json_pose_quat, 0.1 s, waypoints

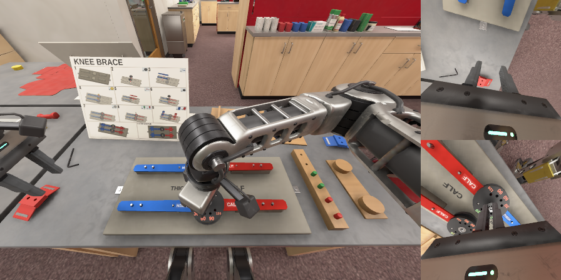R 246 7 77, 0 0 -100, -87 50 0, 9. L 260 350 151, 0 0 -100, -100 -1 0, 40. Base. Head 0 47. Camera 120 0 425, 68 0 -73, 0 -100 0
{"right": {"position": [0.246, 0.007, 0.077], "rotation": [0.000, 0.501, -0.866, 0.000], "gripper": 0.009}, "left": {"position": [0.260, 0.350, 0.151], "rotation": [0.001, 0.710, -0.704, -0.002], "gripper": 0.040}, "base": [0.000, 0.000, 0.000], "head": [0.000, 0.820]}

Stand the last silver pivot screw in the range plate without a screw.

{"right": {"position": [0.246, 0.008, 0.074], "gripper": 0.000}, "left": {"position": [0.260, 0.348, 0.151]}, "head": [-0.003, 0.813]}
